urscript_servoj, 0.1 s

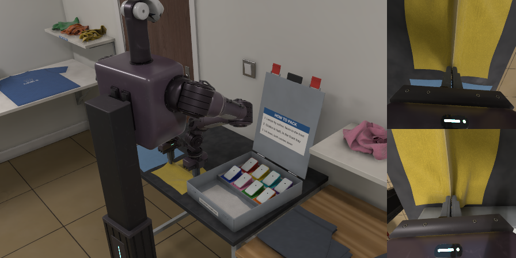R joints 59 0 -111 74 -61 -24 82, 334 58 31, 0 0 -100, 99 -14 0, 2. L joints 70 48 -122 96 -43 -18 36, 363 254 32, 0 0 -100, -99 14 0, 2. Torso joints 900. Base. Camera -778 -1049 1137, 62 62 -48, 68 -73 -6
servoj([1.0382, -0.0077, -1.9387, 1.2889, -1.0694, -0.4172, 1.4298]) # right
rq_move(250) # right
servoj([1.2156, 0.8437, -2.1362, 1.6814, -0.7509, -0.3219, 0.6266]) # left
rq_move(250) # left
set_torso([0.900])
set_base([0.000, 0.000, 0.0000])

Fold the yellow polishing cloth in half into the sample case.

servoj([1.0667, 0.0076, -1.9068, 1.3487, -1.1249, -0.4216, 1.4728]) # right
rq_move(249) # right
servoj([1.2636, 0.8772, -2.1341, 1.7409, -0.7963, -0.3234, 0.6490]) # left
rq_move(248) # left
set_torso([0.901])
set_base([0.000, 0.000, -0.0002])
